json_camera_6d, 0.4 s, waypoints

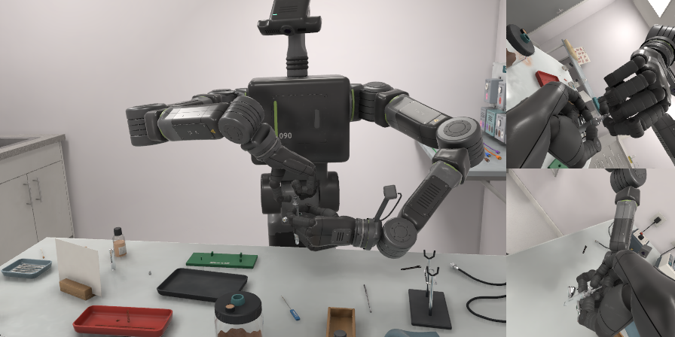R 91 73 976, 8 95 31, 97 -15 20, 7, tips 17 31 106, 18 63 108, 6 44 74, -10 41 65, -21 40 59. L 83 86 989, -71 -34 61, 69 -22 68, 0, tips 18 -36 106, 19 -55 108, 7 -45 62, -11 -43 55, -23 -42 51. Base. Camera 502, -4 -97 -24
{"right": {"position": [0.091, 0.073, 0.976], "rotation": [-0.238, -0.281, 0.930, 0.968, -0.145, 0.203], "gripper": 0.007, "thumb": [0.017, 0.031, 0.106], "index": [0.018, 0.063, 0.108], "middle": [0.006, 0.044, 0.074], "ring": [-0.010, 0.041, 0.065], "little": [-0.021, 0.040, 0.059]}, "left": {"position": [0.083, 0.086, 0.989], "rotation": [0.097, -0.913, -0.396, 0.694, -0.223, 0.684], "gripper": 0.000, "thumb": [0.018, -0.036, 0.106], "index": [0.019, -0.055, 0.108], "middle": [0.007, -0.045, 0.062], "ring": [-0.011, -0.043, 0.055], "little": [-0.023, -0.042, 0.051]}, "base": [0.000, 0.000, 0.000]}

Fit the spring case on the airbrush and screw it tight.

{"right": {"position": [0.093, 0.072, 0.978], "rotation": [-0.881, -0.120, 0.458, 0.471, -0.315, 0.824], "gripper": 0.007, "thumb": [0.017, 0.031, 0.107], "index": [0.018, 0.063, 0.108], "middle": [0.006, 0.044, 0.074], "ring": [-0.010, 0.040, 0.066], "little": [-0.021, 0.039, 0.060]}, "left": {"position": [0.083, 0.087, 0.989], "rotation": [0.097, -0.913, -0.395, 0.694, -0.223, 0.684], "gripper": 0.000, "thumb": [0.020, -0.055, 0.095], "index": [0.024, -0.035, 0.090], "middle": [0.007, -0.045, 0.062], "ring": [-0.010, -0.044, 0.056], "little": [-0.022, -0.042, 0.050]}, "base": [0.000, 0.000, 0.001]}
